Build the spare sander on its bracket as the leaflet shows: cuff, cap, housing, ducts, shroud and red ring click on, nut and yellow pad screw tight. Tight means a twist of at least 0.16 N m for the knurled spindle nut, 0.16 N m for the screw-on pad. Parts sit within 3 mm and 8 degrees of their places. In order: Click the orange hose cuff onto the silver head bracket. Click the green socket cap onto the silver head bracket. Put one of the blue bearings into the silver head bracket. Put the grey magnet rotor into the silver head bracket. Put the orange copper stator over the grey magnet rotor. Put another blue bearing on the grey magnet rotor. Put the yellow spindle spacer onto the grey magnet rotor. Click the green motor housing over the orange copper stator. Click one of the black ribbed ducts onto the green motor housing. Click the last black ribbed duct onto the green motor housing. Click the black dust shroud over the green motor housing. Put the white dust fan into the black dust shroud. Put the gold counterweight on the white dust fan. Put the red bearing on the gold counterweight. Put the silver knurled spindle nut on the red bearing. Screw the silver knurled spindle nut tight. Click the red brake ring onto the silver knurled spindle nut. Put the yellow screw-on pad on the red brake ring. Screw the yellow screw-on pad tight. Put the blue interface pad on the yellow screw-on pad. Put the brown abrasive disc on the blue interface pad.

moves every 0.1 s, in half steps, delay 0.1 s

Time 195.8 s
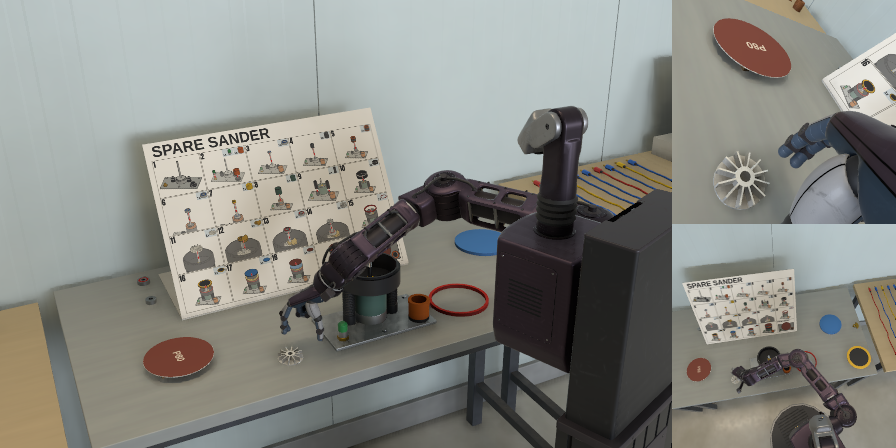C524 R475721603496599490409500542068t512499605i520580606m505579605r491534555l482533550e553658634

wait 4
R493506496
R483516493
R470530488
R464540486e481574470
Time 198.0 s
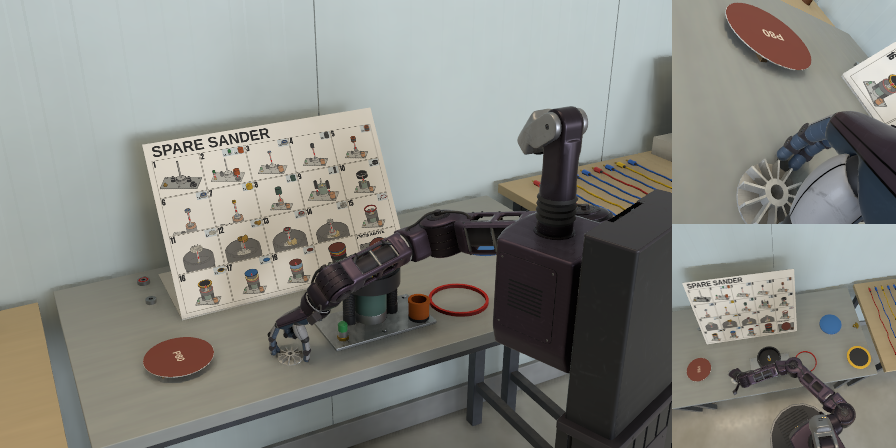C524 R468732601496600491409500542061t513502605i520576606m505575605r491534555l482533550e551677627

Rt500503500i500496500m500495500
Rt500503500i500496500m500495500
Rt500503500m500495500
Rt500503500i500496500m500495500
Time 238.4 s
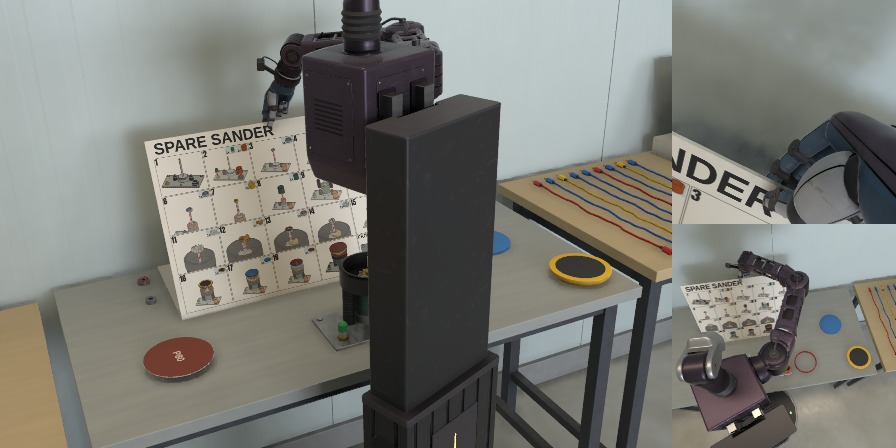C524 R454639711481593469465523591000t513534604i520543605m506543606r492534548l482535543e534587683

R531474426518500509500m497481488r499501499l500500499
R531476426518500509500
R531478426519498507500
R527476431517498507500
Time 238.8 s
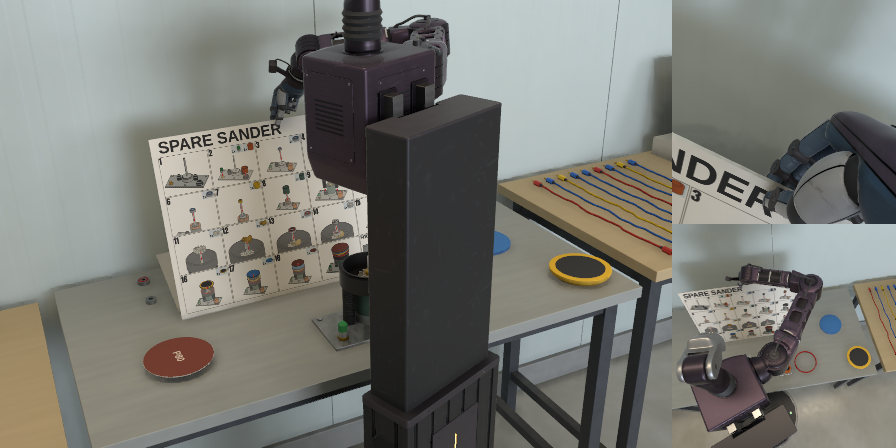C524 R460635699475595480465510593000t513534604i520543605m506543606r491535547l482535543e547586681

R522470442513500506500
R516462463509500505500
R514454485
R522462502
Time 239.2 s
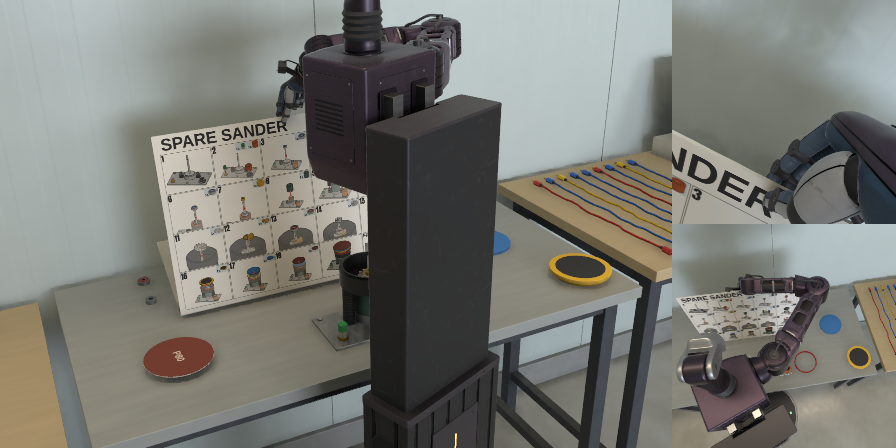C524 R465629688471595490464499593000t513534604i520544605m506543606r491535547l482535543e553586680

R534476511
R539496515
R530510510
R517514505
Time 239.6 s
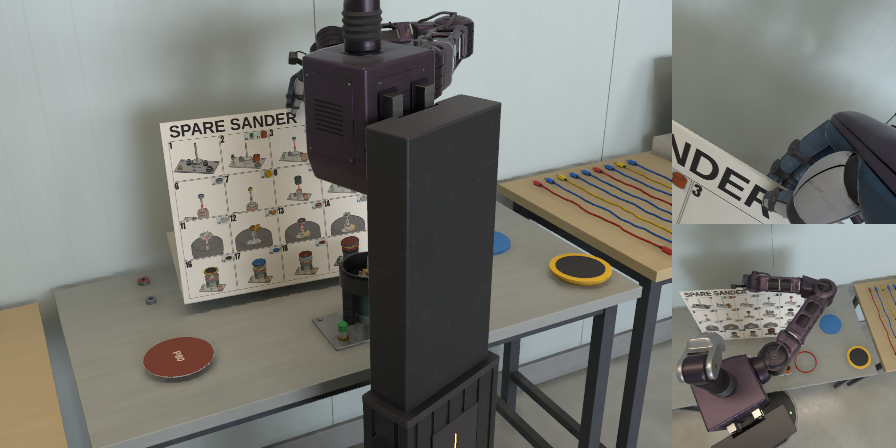C524 R471626691471595490464499593000t513534604i520544605m506542606r491535547l482535543e560585678

R504508499
hold
hold
hold
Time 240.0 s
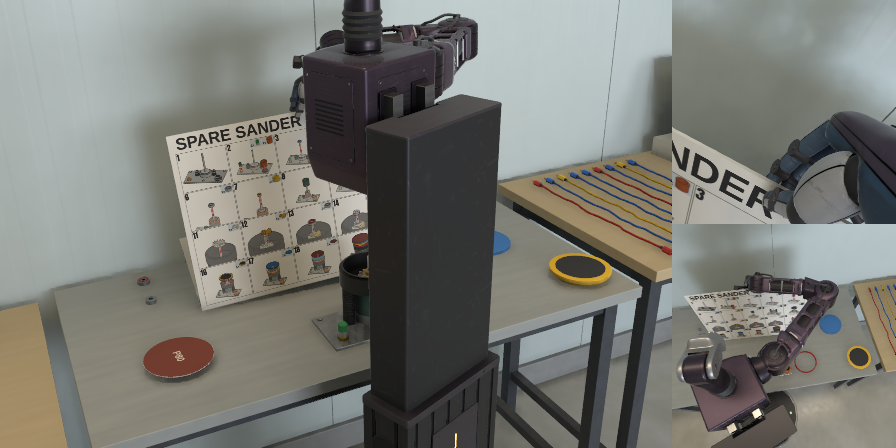C524 R472628692471595490464499593000t513534604i520544605m506542606r491535547l482535543e562585677

R501500496
R501504496
R501512498
R498516501498500499500
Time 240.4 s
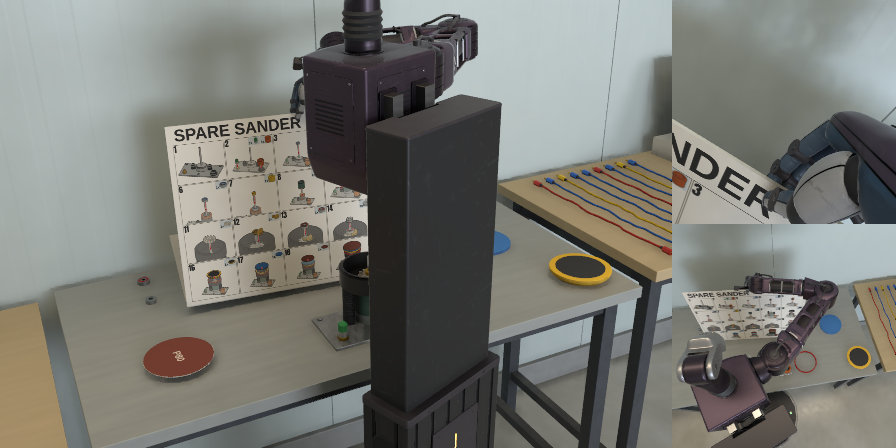C524 R473629692471595490464499593000t513534604i520544605m506542606r491535547l482535543e562586677

R488518520493500496500e486498506
R481516540489500495500e475494510
R473512555485500494500e463494513
R471512559483500493500e457498513
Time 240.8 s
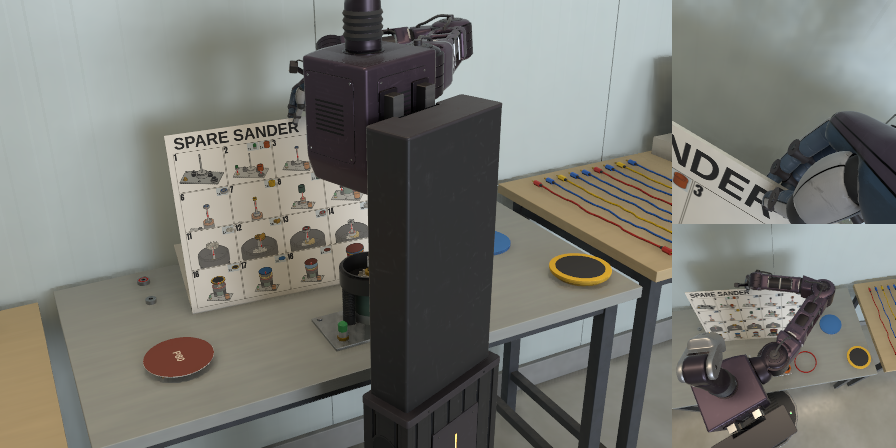C524 R470634697474595484464505593000t513534604i520544605m506542606r491535547l482535543e559586679

R471514559484500491500e451500513
R473516559484500491500i497486493m497481487r500501500e447502512
R474520557483500493500e443504511
R472522557483502493500
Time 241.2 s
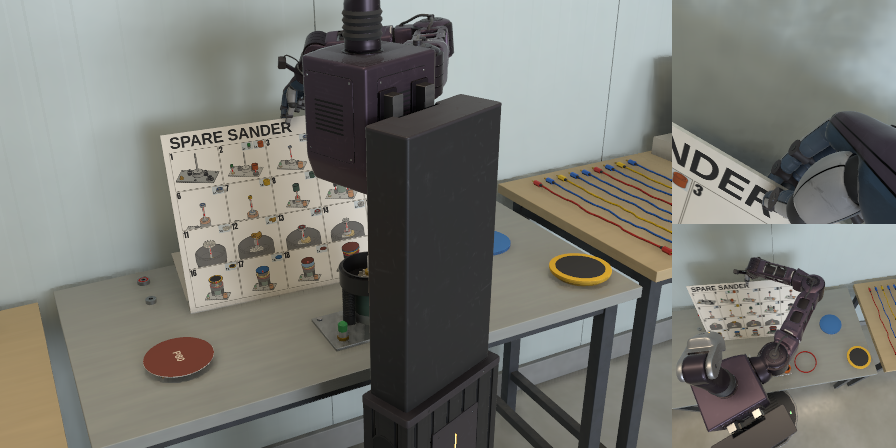C524 R465637709479594472464519592000t513534604i518544605m506543606r491536547l482535543e549586681

R475524553486502492500
R476522549486500492500i500485492
R481520540487500494500
R484514529491500495500
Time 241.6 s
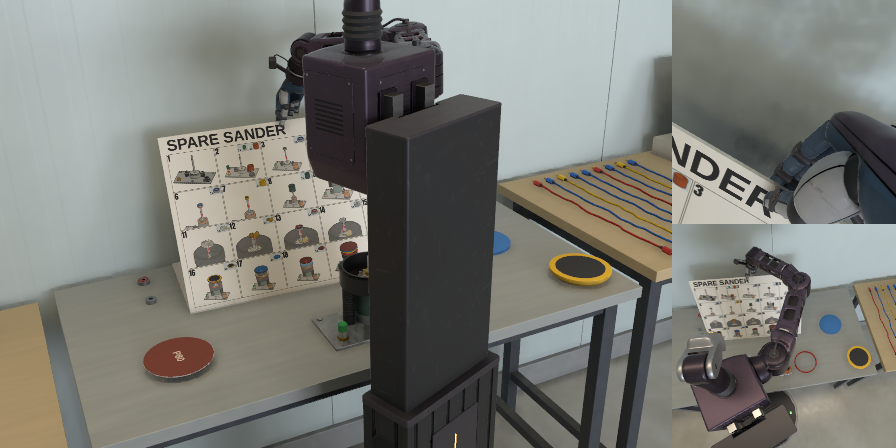C524 R460642719483591463466530589000t512534604i516544605m506543606r491536547l482535543e536588683

R491508516t504531482i498487493m497481486
R496502507499502498500
R499498502
Ri501485493
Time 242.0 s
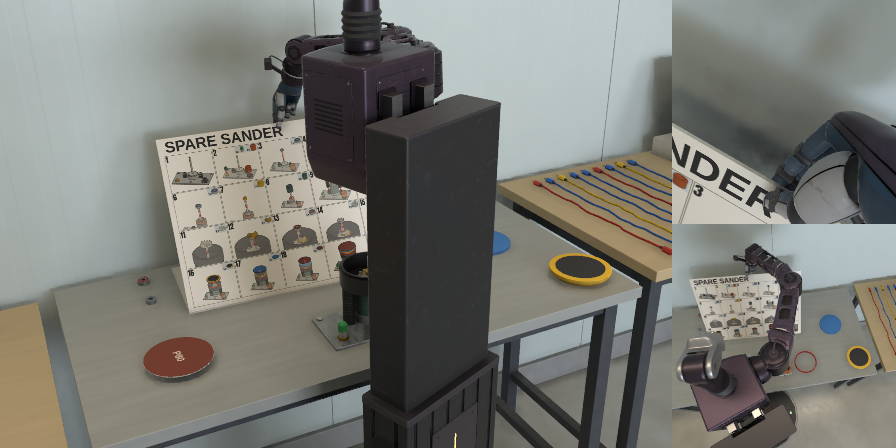C524 R458644724485590458467535588000t512534604i515543604m505542605r491536547l482535543e528590682

hold
hold
R499498496500500500500t502517493i500492496m499490494
Rt499500500i499499500m499500500
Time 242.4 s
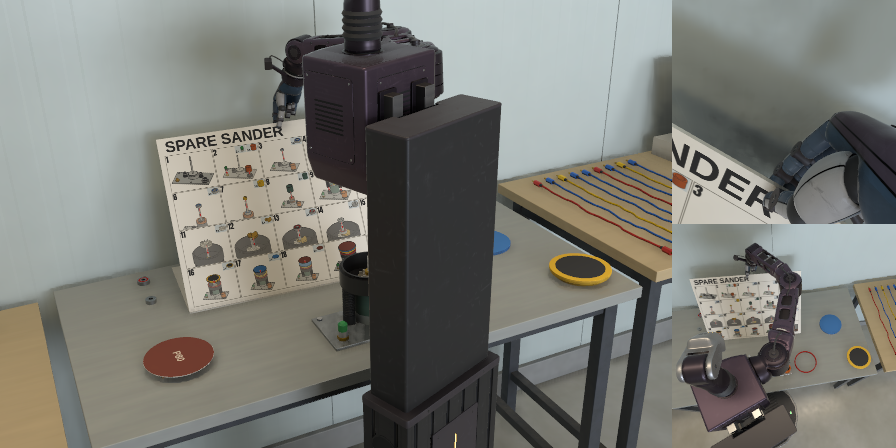C524 R458644724485590459467535588000t512534604i517543605m505542605r491536547l482535543e527590682

Rt500498500i498502500m500502500
Rt500496500i498504500m501504500
Rt501490500i499512500m501513499r500500501l500500501
Rt501476499i500520500m501525499r500497503l501498504
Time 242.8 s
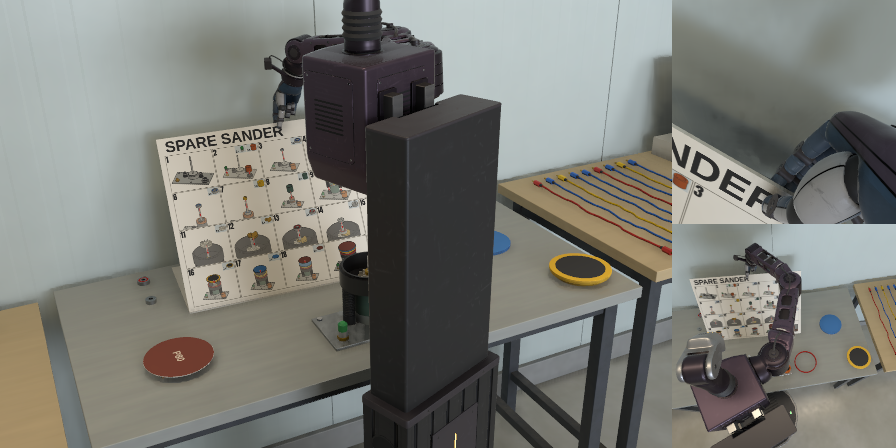C524 R458644724485590458467535588003t512530604i515546605m505546606r491536547l482535543e527590682

Rt501481500i503517501m501520500r500498505l500499503
Ri503513500m501513500r500499503l501499505
Rm500504500r500500502
Ri503504500r500500502l501499503
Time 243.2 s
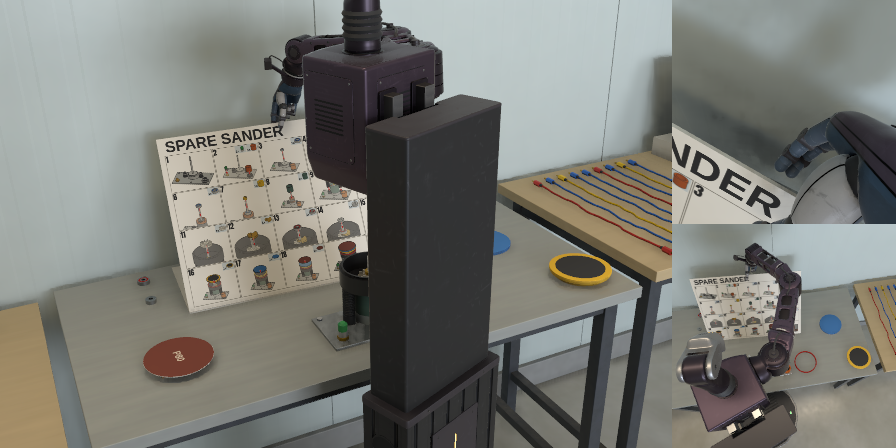C524 R458644724485590458467535588044t513510604i517566605m506568605r491534551l482533547e527590682

R499496498l500499502
R498490501r500500502l500500501
R496478507r500500502l500500501
R492466514
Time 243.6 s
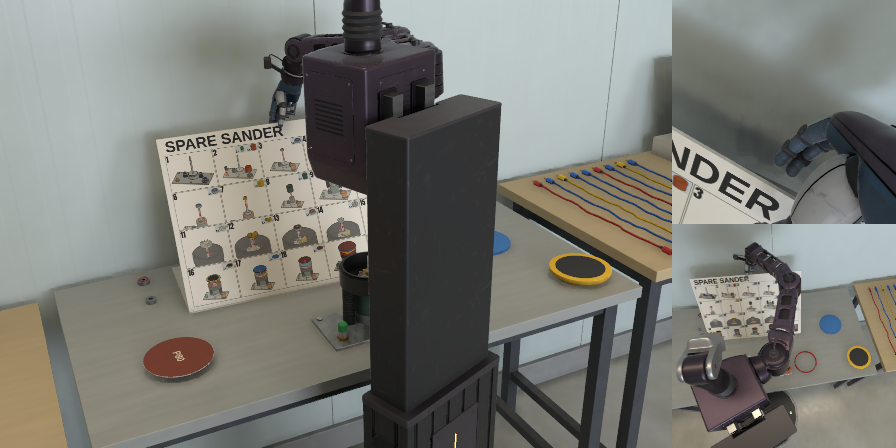C524 R457643725485590459467535588046t513510604i520569605m505569605r491534554l482533549e527590682

R491458518r500500502
R491456518r500500501
R491460516
R493470511
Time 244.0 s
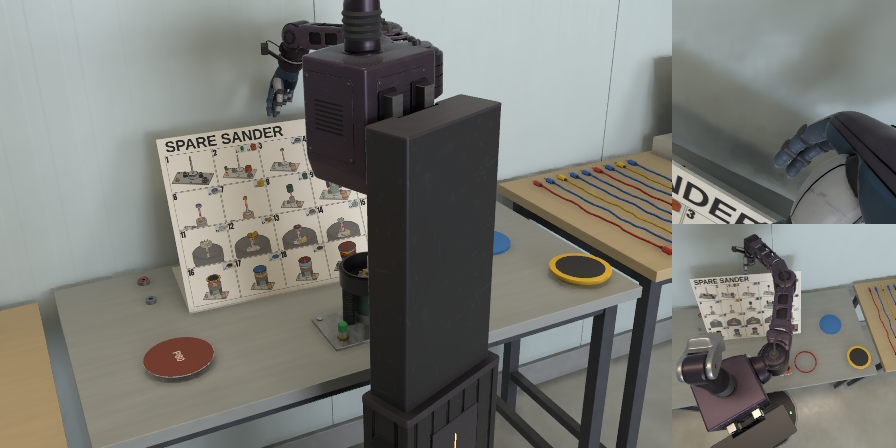C524 R456636729485590458467535588046t513510604i520569605m505569605r491534555l482533550e522587682

R496482505
hold
hold
hold
R512496501502504499500
